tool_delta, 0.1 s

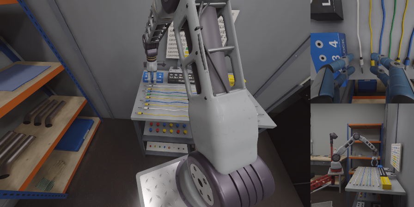R -17 438 631, 3 100 1, -7 1 -100, 39, tips 18 -27 146, 18 28 147, -18 27 146, -18 -27 147. Camera 500, 0 74 68, 100 0 0

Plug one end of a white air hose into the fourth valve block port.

R500500500500500499499t500500500i500500500m500500500r500499500
